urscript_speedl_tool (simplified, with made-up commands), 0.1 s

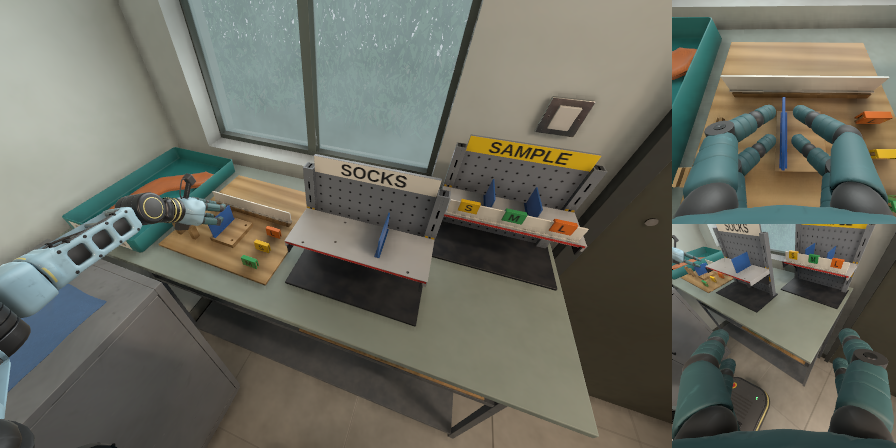R 419 345 -30, -24 48 85, 97 5 25, 112, tips 19 -66 131, 19 66 131, -19 66 131, -19 -66 131. L -344 517 589, 28 64 71, 93 1 -37, 17, tips 19 17 131, 19 -16 131, -19 -17 130, -19 17 131. Base. Head 11 44. Camera 613, 0 69 72, 100 0 0

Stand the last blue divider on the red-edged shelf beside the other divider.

right: speedl(in_tool([0.001, 0.003, 0.003, 0.00, 0.00, 0.00]), a=5)
right: rq_move(0)
right: set_thumb([0.000, 0.000, 0.000])
right: set_index([0.000, 0.000, 0.000])
right: set_middle([0.000, 0.000, 0.000])
right: set_ring([0.000, 0.000, 0.000])
left: speedl(in_tool([-0.057, -0.005, 0.053, 0.00, 0.00, 0.00]), a=5)
left: rq_move(216)
left: set_thumb([0.000, 0.000, 0.000])
left: set_index([0.000, 0.000, 0.000])
left: set_middle([0.000, 0.000, 0.000])
left: set_ring([0.000, 0.000, 0.000])
set_base([0.000, 0.000, 0.00])
set_head([0.00, 0.00])
